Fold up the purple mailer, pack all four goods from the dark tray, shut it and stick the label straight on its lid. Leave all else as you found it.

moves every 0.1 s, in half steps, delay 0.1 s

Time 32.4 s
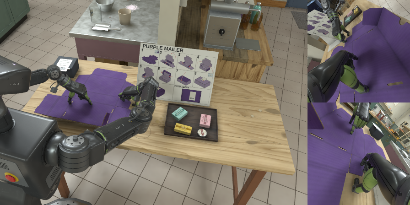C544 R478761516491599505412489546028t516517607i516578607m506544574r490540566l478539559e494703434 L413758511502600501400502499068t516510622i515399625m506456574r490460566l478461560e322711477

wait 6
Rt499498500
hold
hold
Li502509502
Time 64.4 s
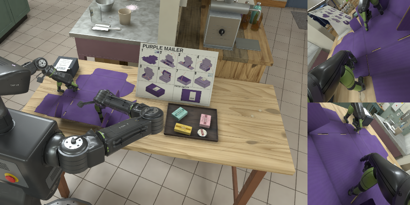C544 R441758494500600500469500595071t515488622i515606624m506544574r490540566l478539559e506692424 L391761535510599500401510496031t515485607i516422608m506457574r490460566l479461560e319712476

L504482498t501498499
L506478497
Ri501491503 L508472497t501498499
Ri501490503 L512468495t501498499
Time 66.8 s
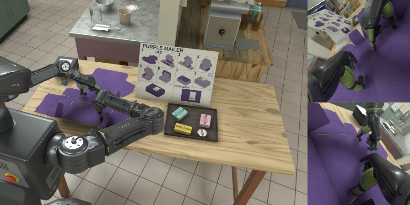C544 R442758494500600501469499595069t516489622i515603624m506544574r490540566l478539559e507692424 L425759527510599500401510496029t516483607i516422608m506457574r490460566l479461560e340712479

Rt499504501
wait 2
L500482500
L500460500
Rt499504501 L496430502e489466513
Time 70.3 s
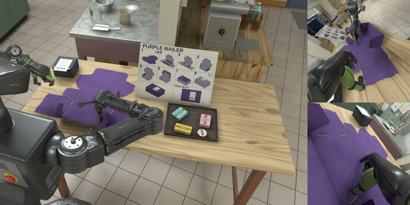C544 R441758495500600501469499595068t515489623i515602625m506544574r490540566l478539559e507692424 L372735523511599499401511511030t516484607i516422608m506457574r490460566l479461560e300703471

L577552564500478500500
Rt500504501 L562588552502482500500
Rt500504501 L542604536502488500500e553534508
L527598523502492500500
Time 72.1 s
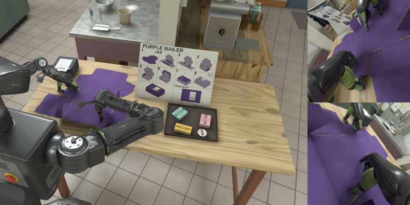C544 R441758495500600501469499595067t515490623i515601625m506544574r490540566l478539559e507692424 L391761535510599500401510496030t516485607i516422608m506457574r490460566l479461560e320712476

L506488497t499499500
L506484497
L506478497
L508472497
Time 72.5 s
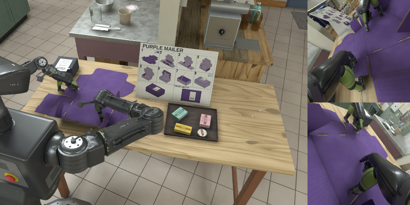C544 R441758495500600501469499595067t515490623i515601625m506544574r490540566l478539559e507692424 L392759535511599500401511496031t516485607i516422608m506457574r490460566l479461560e320711477

Ri502490502 L510468495t500498499
Rt501502500 L515464494
L519464494
L525464493
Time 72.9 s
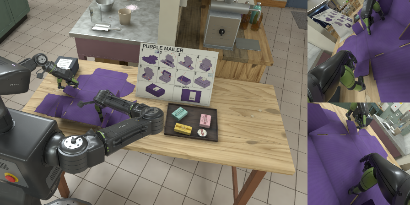C544 R441758495500600501469499595068t515490623i516601625m506544574r490540566l478539559e507692424 L394753535511599500401511496030t516484607i516422608m506456574r490460566l479461560e320709478

L529466491
Rt500503501 L533468490
L535474490
L537478490e519488508
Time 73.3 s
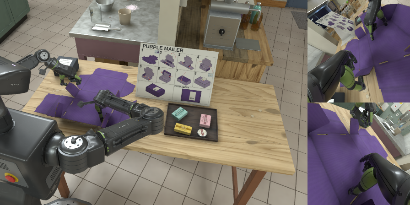C544 R442758495500600501469499595068t516489623i516601625m506544574r490540566l478539559e507692424 L400746533511599500401511496029t516483607i516422608m506457574r490460566l479461560e323707479

Rt500503500 L539484488e519488508
Ri501490502 L539494488
L539502490
Rt500504501 L537510490
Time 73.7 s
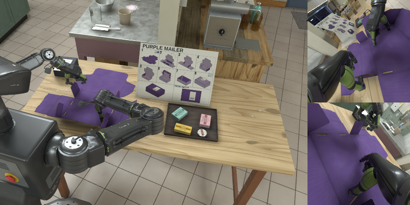C544 R442758495500600501469499595068t516490622i516602625m506544574r490540566l478539559e507693424 L408744531511599500401511497029t516483607i516422608m506457574r490460566l479461560e328705481

L539516490t500501500
L541524488
Rt500504501 L543528487
L539536488
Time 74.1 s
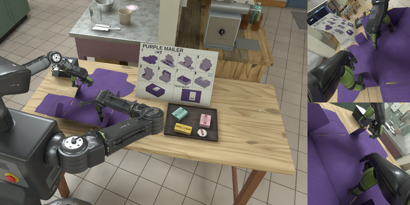C544 R442758495500600501469499595068t516489623i516601625m506544574r490540566l478539559e507693424 L417748529511599500401511497029t516484607i516422608m506456574r490460566l479461560e334708481

Ri500490503 L537540488
Rt499503500 L529542491
Ri500490502 L521538494t501501500
L510524497
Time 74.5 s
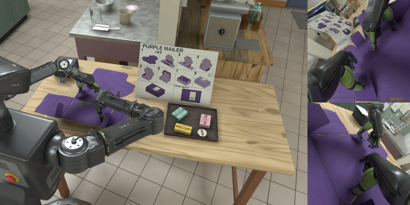C544 R442758494500600501469499595067t515490623i515601625m506544574r490540566l478539559e507692424 L424757528510599500401510496029t516484607i516422608m506457574r490460566l479461560e340711479

Ri501491502
hold
Rt500502501i501491502
L498502498
L498486500
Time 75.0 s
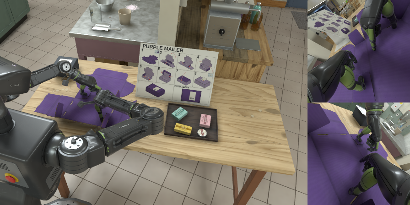C544 R441758495500600501469499595067t515490623i515601625m506544574r490540566l478539559e507693424 L425758528511599500401511496030t516484607i516422608m506456574r490460566l479461560e341712479

Rt500502500i501491502 L498462500
L496426502e487464513
L488404501500502500500e482452516
L461408494500504500500t499500500
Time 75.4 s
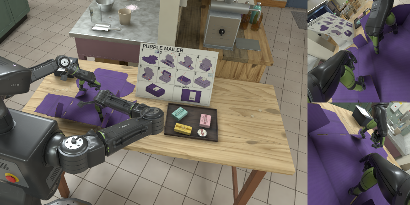C544 R442758495500600501469499595067t515490622i515601625m506544574r490540566l478539559e507693424 L424745528511599500401511497030t517484607i516422608m506457574r490460566l479461560e338705481

L432426485500508500500
L401452476500512500500
L380472471498514500500
L372490467498516500500
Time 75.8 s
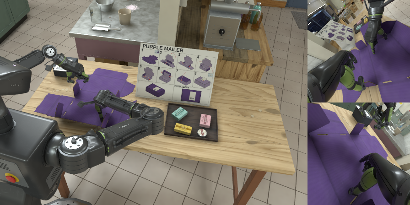C544 R442758495500600501469499595067t515490622i515601625m506544574r490540566l478539559e507693424 L405734523511599500401511504030t516484607i516422608m506457574r490460566l479461560e320703480

L372502467498516500500e400504464
L380524469498516500500e409506459
L386548472498514500500e419512454
L397572473498514500500
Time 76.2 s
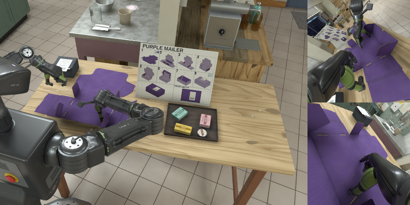C544 R441758494500600501469499595067t515490622i515601625m506544574r490540566l478539559e507693424 L378739516511599499402511515030t516484607i516422608m506457574r490460566l479461560e300705470

L409582477498512500500
L432584481500508502500
L454580487500506502500
L477558492
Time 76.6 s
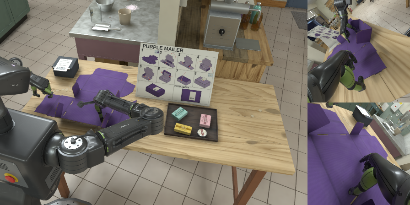C544 R441758494500600501469499595067t515490622i515601625m506544574r490540566l478539559e507693424 L363757512510599498403511522030t516484607i516422608m506456574r490460566l479461560e291709462

L494534497
Rt501502500 L502514500
hold
L502500498
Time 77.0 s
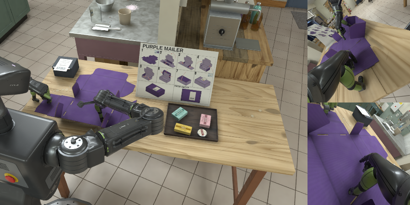C544 R441758495500600501469499595067t515490622i515601625m506544574r490540566l478539559e507693424 L362761512510599498403510522030t516484607i516422608m506457574r490460566l479461560e292711462

Rt501502501
Lt500499500
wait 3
Rt501502500
hold
hold
Lt501501500
hold
hold
L502500498
Rt501502500
hold
Rt502502501
Rt502502501
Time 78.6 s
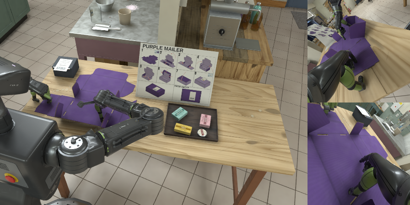C544 R441757495500600501469499595066t516490623i515600625m506544574r490540566l478539559e507693424 L362762512510599498403510522030t516484607i516422608m506457574r490460566l479461560e292711462

hold
Ri501491502
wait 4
Rt502501500
hold
L504500498
Rt503502500 L512498497
L518496496
L518496496
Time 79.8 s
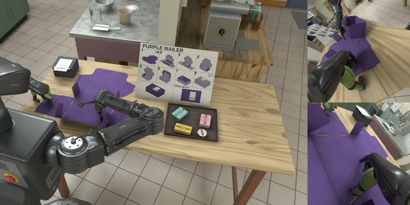C544 R442758495500600501469499595066t516490622i515600625m506544574r490540566l478539559e507693424 L364761512510599498403510522030t517484607i516422608m506457574r490460566l479461560e293712462

L514496497t499500500
L512498497
L508494497
R501514492 L504488498
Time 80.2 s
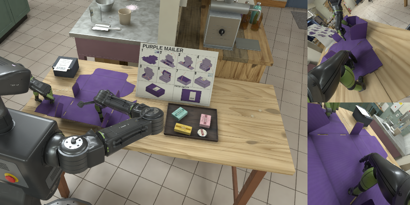C544 R442758495500600501469499595066t517490622i515600625m506544574r490540566l478539559e507693424 L366761512510599498403510522031t516485607i516422608m506456574r490460566l479461560e293712463

L504480498
L506474497t500498499
L506470497
L508466497e499484506
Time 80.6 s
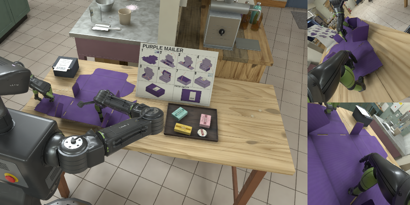C544 R441757495500600501469499595066t517490622i515600625m506544574r490540566l478539559e507693424 L366757512510599498403510522031t516485607i516422608m506457574r490460566l479461560e293710463

L512466497e499484506
L513466495t499498499
L515466494
L517468494
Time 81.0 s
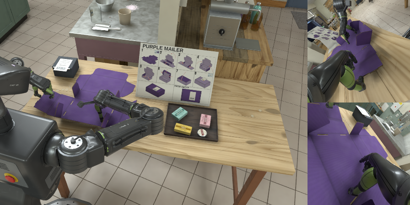C544 R441757495500600501469499595066t517490622i515600625m506544574r490540566l478539559e507693424 L368750511510599498403510522030t516484607i516422608m506457574r490460566l479461560e293707464

L519470494t499498499
L519470494
L521470494
L519470494
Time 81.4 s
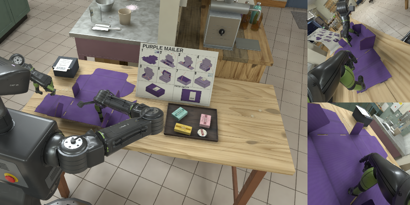C544 R441757495500600501469499595066t517490622i515600625m506544574r490540566l478539559e507693424 L372744510510599498403510522028t515483606i516422608m506457574r490460566l479461560e294706466

L519472494t501501500
L521472494
L525470493
L531468491
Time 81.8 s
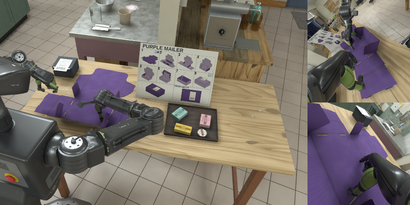C544 R442757495500600501469499595066t517490622i515600625m506544574r490540566l478539559e507693424 L376738509510599498403510522029t516483607i516422608m506457574r490460566l479461560e296705468

L539464488t500501500
L549464487
L559464486e533486523
L567468483
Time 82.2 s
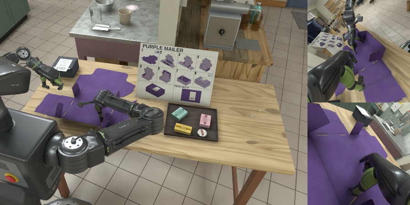C544 R442757495500600501469499595066t517490622i515600625m506544574r490540566l478539559e507693424 L387731507510599498403510522029t516484607i516422608m506457574r490460566l479461560e302703472

L572472480
L578480478
L566480481
L541472488
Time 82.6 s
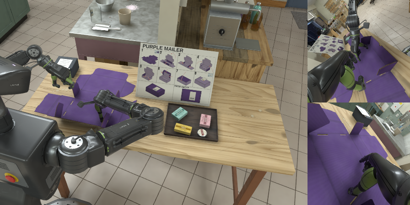C544 R442757495500600501469499595066t517490622i516600625m506544574r490540566l478539559e507692424 L402726503510599497403510523030t516484607i516422608m506457574r490460566l479461560e312701478

L519462494
L512458497
L508464497
hold
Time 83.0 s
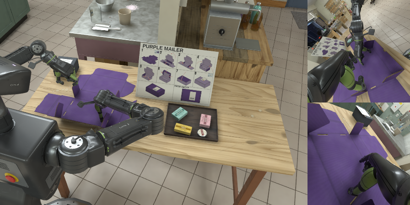C544 R442757495500600501469499595066t517490622i516600625m506544574r490540566l478539559e507692424 L405718503510599498403510522030t516484607i516422608m506457574r490460566l479461560e316698480

Rt501501501
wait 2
Rt501501500
hold
L498492500
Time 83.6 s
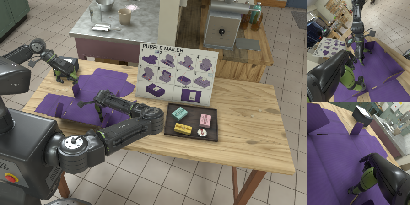C544 R441757495500600501469499595066t517491622i515600625m506544574r490540566l478539559e507692424 L405718503510599498403510522030t516484607i516422608m506457574r490460566l479461560e316698480

L494482505
Rt502501500 L479484508
L453502513
L427530518e445510478
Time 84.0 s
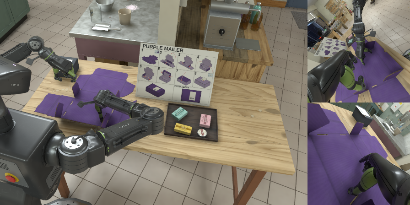C544 R442757495500600501469499595066t517490622i516600625m506544574r490540566l478539559e507692424 L400716505510599498403510522030t516484607i516422608m506457574r490460566l479461560e313697479

Ri500491502 L406560520e428520465
L396584521e425530456
L395594519e433530453
L405596518
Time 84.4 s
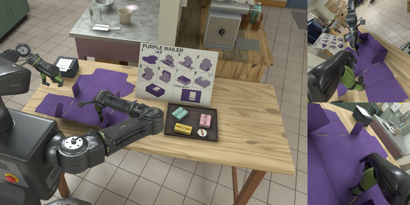C544 R441757495500600501469499595066t517491622i515600625m506544574r490540566l478539559e507693424 L379733509510599498403511522030t516484607i516422608m506457574r490460566l479461560e297703470

L415602517
Ri501492502 L431602513
L450594507
L472574503
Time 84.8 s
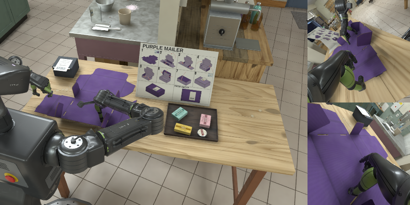C544 R441757495500600501469499595066t517490622i515600626m506544574r490540566l478539559e507692424 L363754512511599497403511522030t516484607i516422608m506457574r490460566l479461560e291709462

Ri501493501 L490548501
L500524498
Ri501494501 L502508498
hold
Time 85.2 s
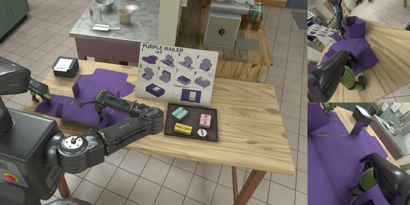C544 R441757495500600501469499595066t517491622i515600625m506544574r490540566l478539559e507692424 L362761512510599498403510522029t516484607i516422608m506457574r490460566l479461560e292711461

Ri501493502
Ri501492502
hold
hold
Ri501491502 L504498500
Lt499500500
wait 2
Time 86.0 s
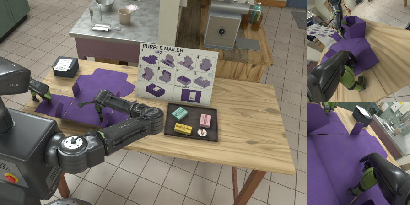C544 R441757495500600501469499595066t517490622i515600625m506544574r490540566l478539559e507692424 L362761512510599498403510522029t516484607i516422608m506457574r490460566l479461560e292711462

hold
hold
hold
hold
Lt501500500
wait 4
Ri502491502
hold
L502498498
L508496497t500501500
L514496497
L517496494
